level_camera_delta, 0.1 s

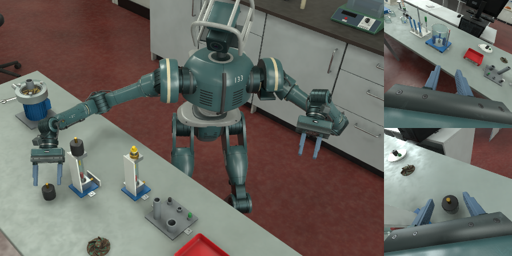R -467 1083 1034, 8 61 -79, -99 0 -10, 70. L 426 881 1011, -27 53 -81, -95 1 32, 36. Base. Camera 1151, 3 62 79, 100 -5 0

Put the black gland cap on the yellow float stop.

R499525491500500500500 L500500500 B500500500
